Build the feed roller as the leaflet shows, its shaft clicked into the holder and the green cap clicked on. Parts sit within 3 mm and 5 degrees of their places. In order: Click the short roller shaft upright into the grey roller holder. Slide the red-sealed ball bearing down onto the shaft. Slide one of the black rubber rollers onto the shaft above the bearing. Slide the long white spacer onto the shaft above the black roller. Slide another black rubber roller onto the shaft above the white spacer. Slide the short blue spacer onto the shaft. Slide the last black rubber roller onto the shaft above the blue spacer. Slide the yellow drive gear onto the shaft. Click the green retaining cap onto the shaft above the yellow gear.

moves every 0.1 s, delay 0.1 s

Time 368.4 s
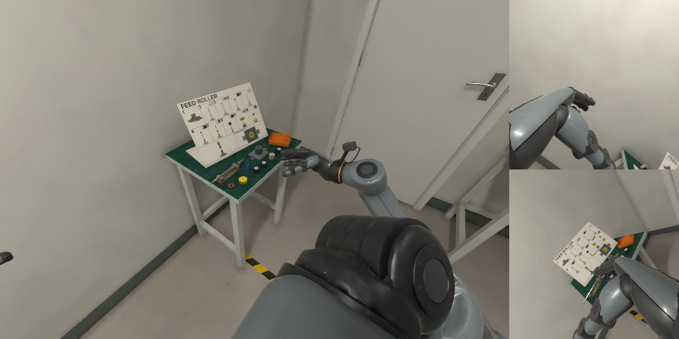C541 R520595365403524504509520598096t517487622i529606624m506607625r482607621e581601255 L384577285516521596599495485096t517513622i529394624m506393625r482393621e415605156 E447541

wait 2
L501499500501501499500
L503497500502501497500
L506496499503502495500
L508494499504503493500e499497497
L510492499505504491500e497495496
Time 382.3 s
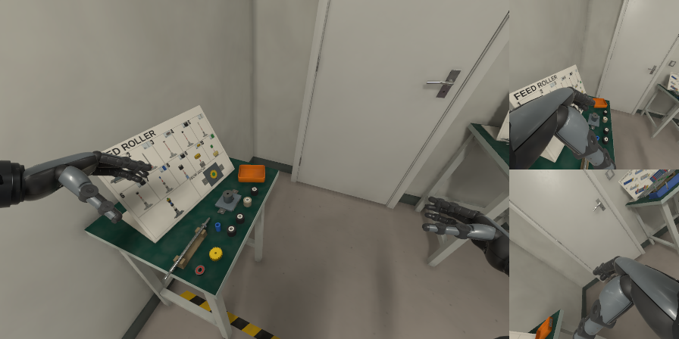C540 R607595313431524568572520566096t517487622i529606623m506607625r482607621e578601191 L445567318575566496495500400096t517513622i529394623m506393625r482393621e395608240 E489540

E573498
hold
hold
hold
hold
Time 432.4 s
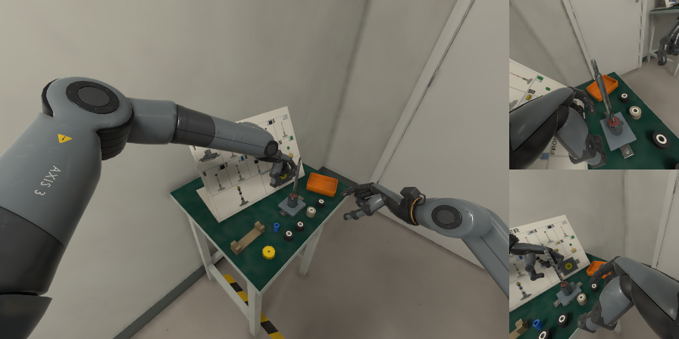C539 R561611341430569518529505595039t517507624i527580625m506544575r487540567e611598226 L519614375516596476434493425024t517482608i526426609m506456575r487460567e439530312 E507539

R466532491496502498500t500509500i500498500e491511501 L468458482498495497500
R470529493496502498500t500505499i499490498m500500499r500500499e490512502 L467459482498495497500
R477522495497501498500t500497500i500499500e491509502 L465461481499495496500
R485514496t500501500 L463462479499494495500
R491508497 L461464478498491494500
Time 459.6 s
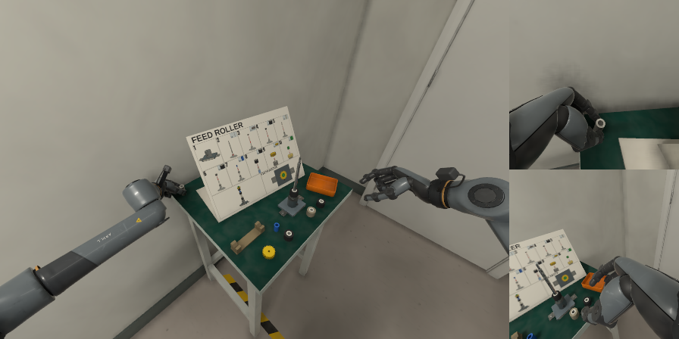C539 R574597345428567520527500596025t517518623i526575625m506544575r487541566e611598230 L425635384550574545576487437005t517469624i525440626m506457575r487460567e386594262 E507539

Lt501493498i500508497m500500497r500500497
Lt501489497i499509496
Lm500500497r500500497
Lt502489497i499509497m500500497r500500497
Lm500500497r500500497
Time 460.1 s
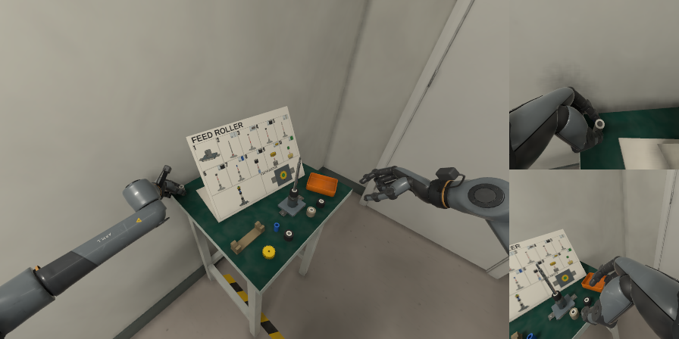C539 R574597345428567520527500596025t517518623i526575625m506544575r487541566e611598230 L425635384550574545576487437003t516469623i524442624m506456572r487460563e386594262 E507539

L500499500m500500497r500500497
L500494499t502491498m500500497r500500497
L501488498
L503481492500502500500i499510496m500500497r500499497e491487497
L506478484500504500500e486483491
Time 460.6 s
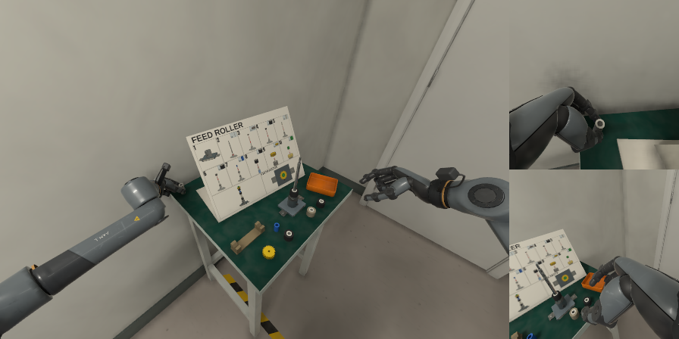C539 R574597345428567520527500596025t517518623i526575625m506544575r487541566e611598230 L425631383550574545576487437003t516468623i525442625m506456567r487460559e385594262 E507539

L511480471500507500500e483481482
L516484460500509500500t503490498m500499498r500499499
L521484456500511500500
L525483457500511500500
L533480464499512500500
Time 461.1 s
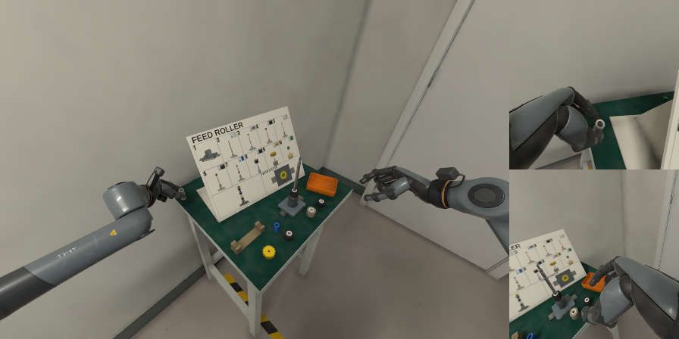C539 R574597345428566520527500596025t517518623i526575625m506544575r487541566e611598230 L434621365556574537566487426003t516469623i524442624m506455564r487458557e377584252 E507539

L539478473499513500500e493482499
L544476483500513500500e497486512
L547475491500513500500
L549475495499513499500
L549475496499512499500
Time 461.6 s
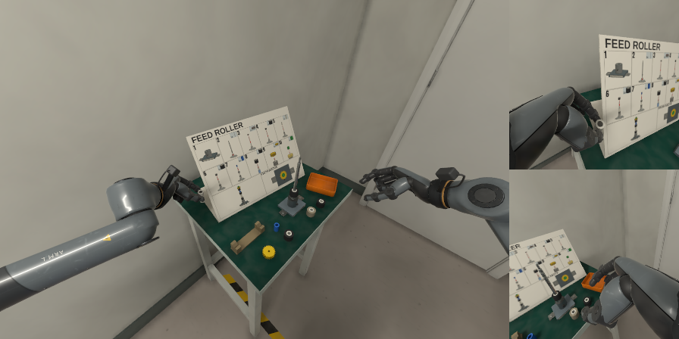C539 R574597345428567520527500596025t517518623i526575625m506544575r487541566e611598230 L456609353563574524548487413004t516469624i524442625m506455564r487458557e375577253 E507539

L548475496500511500500
L548474496500511500500
L548474497500512500500
L547475500500513500500
L548475505500514500500
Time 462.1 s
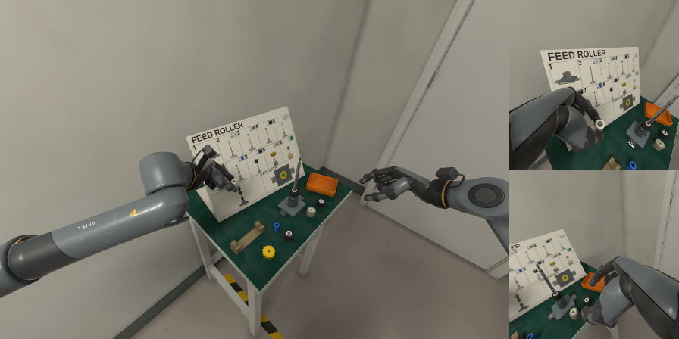C539 R574597345428567520527500596025t517518623i526575625m506544575r487541566e611598230 L482596351566574509528487405004t516469624i524442625m506455564r487458557e382580272 E507539

L548476510500515499500e530495542
L547477517500514499500
L544478523500511500500
L542480529500510500500
L538482533500509499500
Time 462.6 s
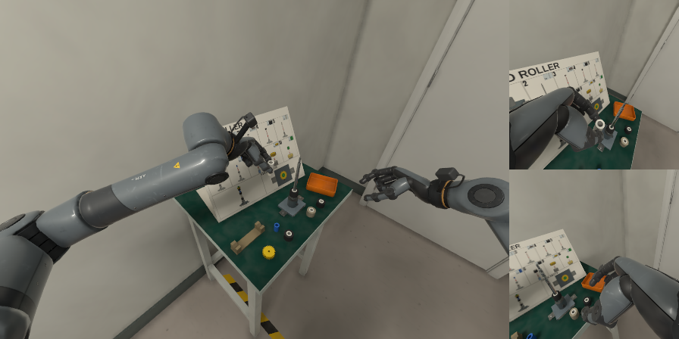C539 R574597345428567520527500596025t517518623i526575625m506544575r487541566e611598230 L507584359566574493505486401004t516469624i524442625m506455564r487458557e399578294 E507539

L531486533500508499500
L524489531501507499500t504490497r500499500
L516493523501505499500
L509496516500503500500
L503498508
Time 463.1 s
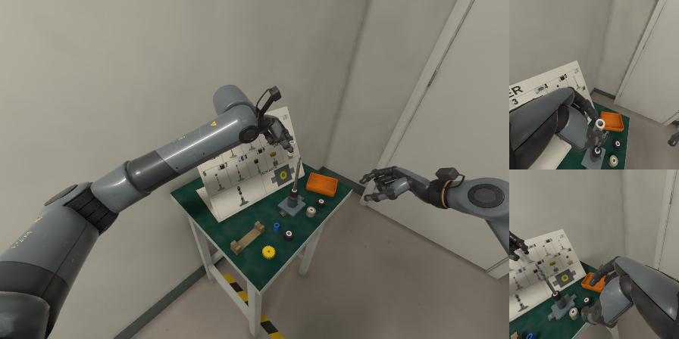C539 R574597345428567520527500596025t517518623i526575625m506544575r487541566e611598230 L521578373565574483491486401004t517469623i525442625m506455564r486457557e417573307 E507539

hold
L499500500501500499500
hold
hold
hold
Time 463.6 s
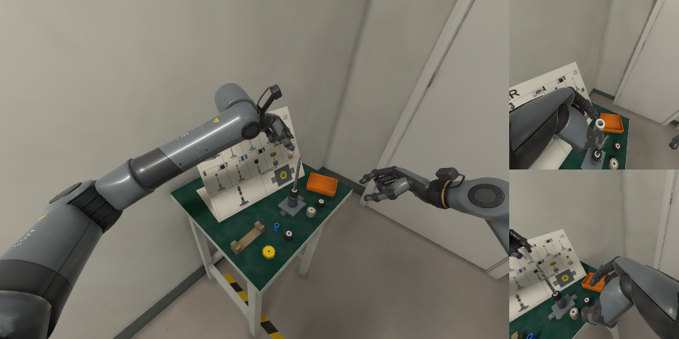C539 R574597345428567520527500596025t517518623i526575625m506544575r487541566e611598230 L522578375565574483490486401004t517469623i525442625m506455564r486457557e419572308 E507539

L503500499499499500500
L506500498
L511501496498500501500
L513501494497500501500
L512501494497500501500
L508502496
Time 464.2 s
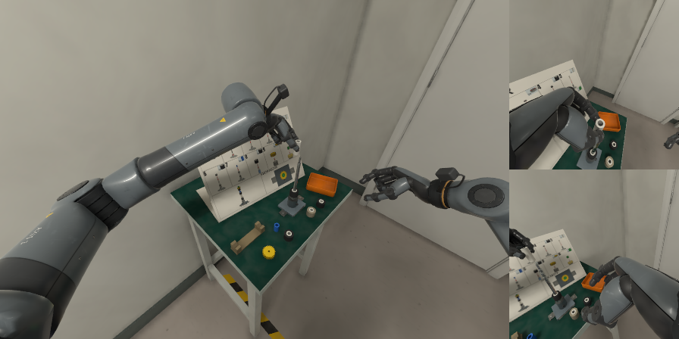C539 R574597345428567520527500596025t517518623i526575625m506544575r487541566e611598230 L526578373565574481491483402004t517469623i525442625m506455564r486457557e422572309 E507539

L504504498499500500500
L501507499
L500510500
L500513500t501490497i499509497
L500518500
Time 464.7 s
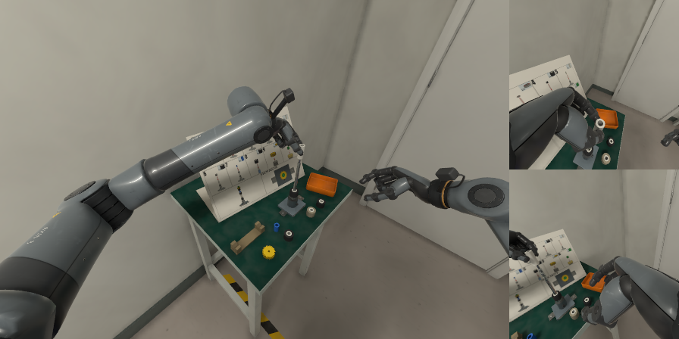C539 R574597345428567520527500596025t517518623i526575625m506544575r487541566e611598230 L528581372564574480491481402004t517469623i525442625m506455564r486457557e423573309 E507539

L500522500
L500529500e496511495
L499536500e495513493
L499542500
L499543500
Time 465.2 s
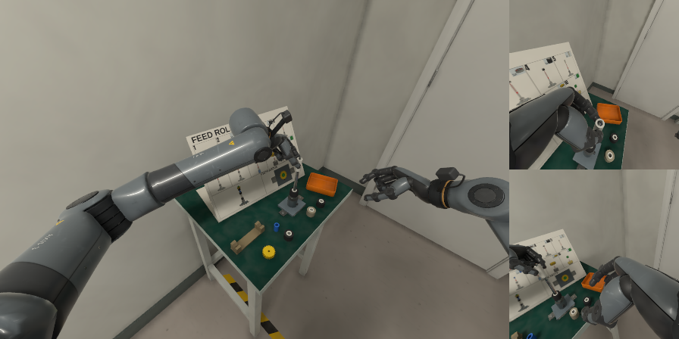C539 R574597345428567520527500596025t517518623i526575625m506544575r487541566e611598230 L528594372564574480491481402003t516468623i525441625m506455564r486457557e422579307 E507539

L499539501
L499530501
L500522500
L499513500
L499506500
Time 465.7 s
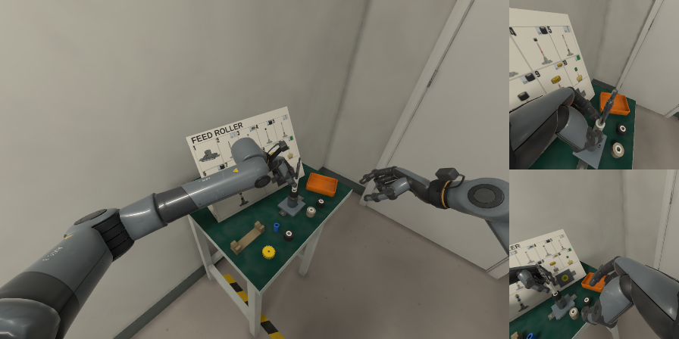C539 R574597345428567520527500596025t517518623i526575625m506544575r487541566e611598230 L528613372564574480491481402003t516468623i525441625m506455564r486457557e422587303 E507539

Lt502493498i499507497
Lt501497499i500503499
Lt500501500i500499500
Lt500501500i500499500
Lt500502500i500498500
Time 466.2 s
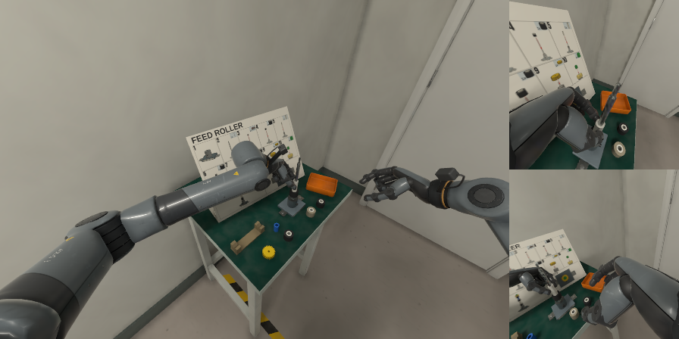C539 R574597345428566520527500596025t517518623i526575625m506544575r487541566e611598230 L528615372564574480491481402005t516469623i525441625m506455564r486457557e422588302 E507539

Lt500502500i500498500
L500500500t500506500i501493500m500500502r500501501
Lt500506500i501492500m500501505r500501505
Lm500501507r500503507
Lm500501507r500502507
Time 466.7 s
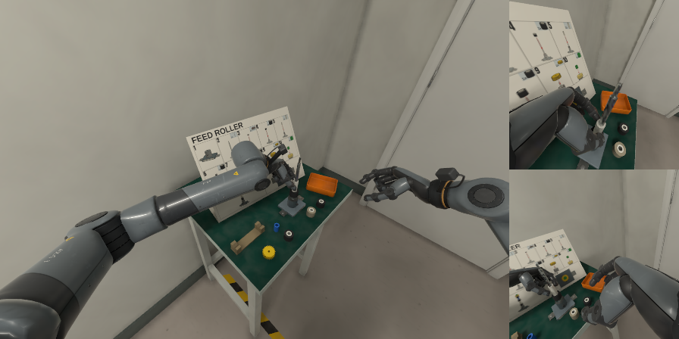C539 R574597345428567520527500596025t517518623i526575625m506544575r487541566e611598230 L528615372564574480491481402012t516474623i525436625m506455565r487458557e422588302 E507539

Lm500500506r500501505
Li500499500r500500503
hold
Lr500500501
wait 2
R496503498t500498500i500502500 L496496502m500500501
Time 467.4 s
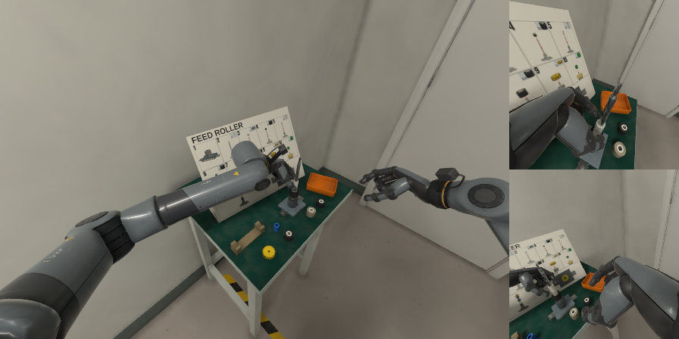C539 R574597345428567520527500596025t517518623i526575625m506544575r487541566e611598230 L528615372564574480491481402017t516477623i526430625m506456574r487460566e422588302 E507539

R491506497499499500500 L491492503
R483512494498499499500i500501500 L482486502
R475516491498499498500 L474482500t500503500i500497500
R468522488498499497500e495507492 L466482494503498498500t500505500i500496500e467494488
R463526486497499497500e494508493 L462483486505495496500
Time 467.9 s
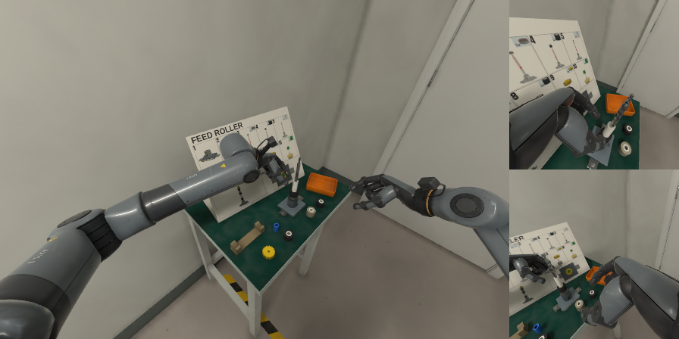C539 R566603342429568517526502597027t517517623i526576625m506544575r487541566e610599228 L519608373565574481491482402019t516478623i526429625m506456575r487460566e417585301 E507539

R461528485496499497500e495507495 L458485479506494496500i500498500
R460528485496499496500e494507497 L455485476506494496500
R461528485497499496500e493508499 L454486475506494496500
R462527486497499497500e492509500 L455487476506494495500
R466523487497499498500e492509502 L461489478506494496500
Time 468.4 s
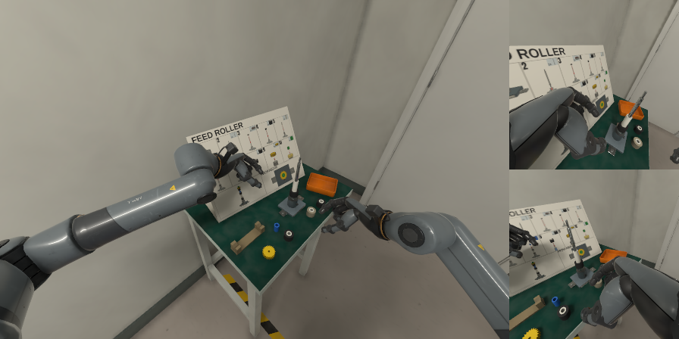C539 R545619334433574512524507597027t517517623i526576625m506544575r487541566e607603226 L496600362571570497502494400024t516482623i526426625m506456575r487460566e394584285 E507539

R472519490497499498500e492508502 L468490481505495497500
R481514493498499498500 L478493487503497498500
R489508495 L486496492501499498500
R495505498 L493498496
L498500499500500500500
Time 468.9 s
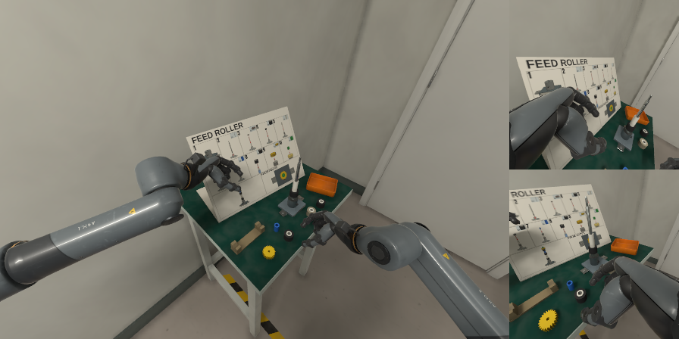C539 R534627330435576509523509597027t517517623i526576625m506544575r487541566e604607226 L483596354575566506508500400024t516482623i526426625m506456575r487460566e381581268 E507539

R500500500
hold
hold
R498502503
R496506506
R493511510
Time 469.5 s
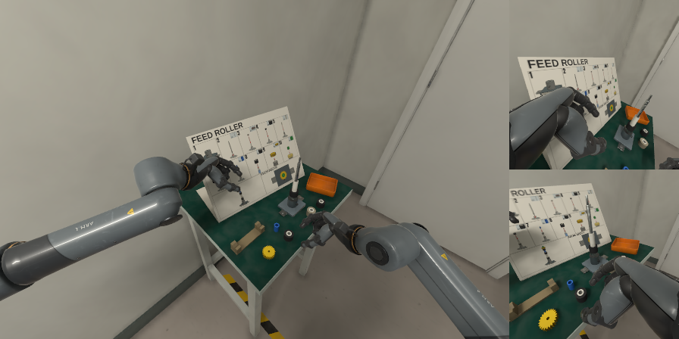C539 R533627330435576508523509597027t517517623i526576625m506544575r487541566e603607227 L483596354574566506508500400024t516482623i526426625m506456575r487460566e381581268 E507539

R491515513
R491514512
R491513509
R491512506
R491511504t500503500i500498500
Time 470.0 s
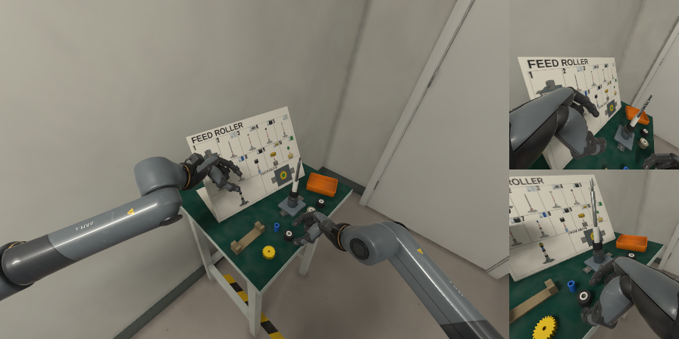C539 R529634336435576508523509597027t517517623i526576625m506544575r487541566e600610232 L483596354574566506508500400024t516482623i526426625m506456575r487460566e381581268 E507539

R492510502t500505500i500496500
R494507501t500505500i500495500
R497504500t500504500i500496500
R499501500499500500500t500504500i500496500
Ri500496500e497503500
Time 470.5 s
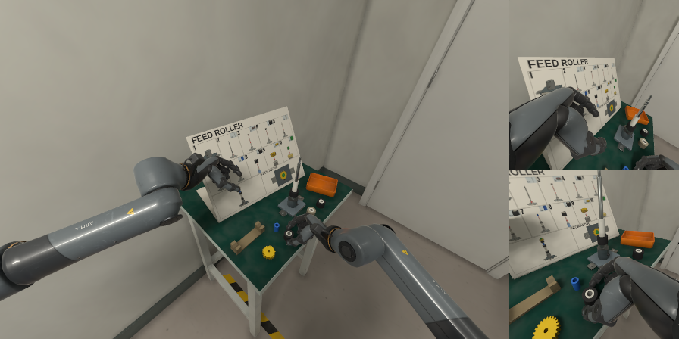C539 R525639337435576508523509597020t517521623i526571625m506544575r487541566e597612233 L483596354574566506508500400024t516482623i526426625m506456575r487460566e381581268 E507539

R500500500500500500500t500504500i500496500
Rt500504500i500496500
Rt500504500i500496500
Rt500502499i500498499
Rt500505498i499494498m500500498r500500498
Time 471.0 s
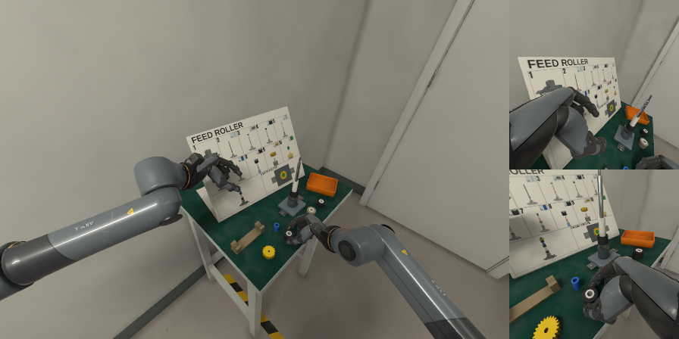C539 R525638337435576508523510597014t517525624i525567625m506544575r487541566e596613233 L483596354574566506508500400024t516482623i526426625m506456575r487460566e381580268 E507539

Rt501509498i499491497m500500497r500500497
Ri499491498m500500497
Rm500500497r500500497
Rt501509498i499491498m500500497r500500497
R500499500t502509498m500500497
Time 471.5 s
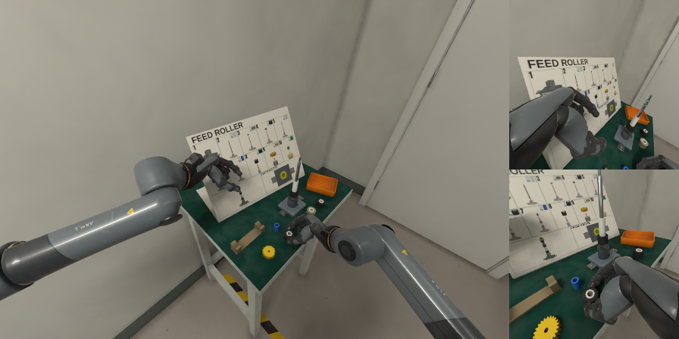C539 R525638337435576508523510597012t516526623i525566625m506544571r487541563e596613233 L483596354574566506508500400024t516482623i526426625m506456575r487460566e381580268 E507539

R500494500m500500497r500500497
R500486501
R502476504m500500497r500501497
R504468508
R507462514e504492521
